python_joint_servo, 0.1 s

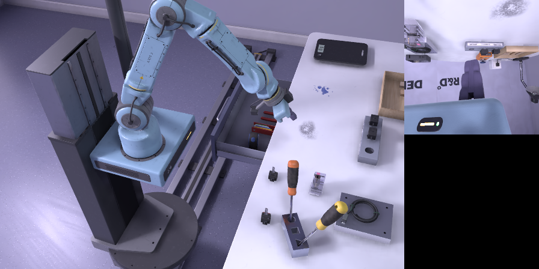R joints -16 19 -3 121 30 2 -38, 573 123 343, 61 15 -78, -33 94 -8, 0. Torso joints 498. Base. Camera 719 -892 1253, -30 65 -70, 93 36 -7
arm.servo_j([-0.279, 0.328, -0.051, 2.110, 0.524, 0.031, -0.660])
arm.gripper.move(0.000)
torso.move(0.498)
base.move(0.000, 0.000, 0.000)

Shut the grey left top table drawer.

arm.servo_j([-0.441, 0.337, -0.121, 2.091, 0.573, 0.070, -0.568])
